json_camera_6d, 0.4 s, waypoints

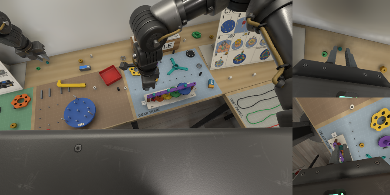R 2 -50 586, -1 42 91, -14 -90 41, 13. L -587 -223 754, -7 18 98, 96 -26 12, 26. Base. Camera 629, 0 -42 -91
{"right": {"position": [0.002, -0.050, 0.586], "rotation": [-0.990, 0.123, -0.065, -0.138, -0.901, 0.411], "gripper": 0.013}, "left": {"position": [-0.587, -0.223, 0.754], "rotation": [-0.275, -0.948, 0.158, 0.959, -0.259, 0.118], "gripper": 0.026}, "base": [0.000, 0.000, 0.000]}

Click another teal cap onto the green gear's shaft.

{"right": {"position": [0.112, -0.059, 0.590], "rotation": [-0.966, 0.233, -0.109, -0.258, -0.877, 0.406], "gripper": 0.000}, "left": {"position": [-0.588, -0.224, 0.755], "rotation": [-0.268, -0.950, 0.158, 0.961, -0.252, 0.115], "gripper": 0.026}, "base": [0.000, 0.000, -0.001]}
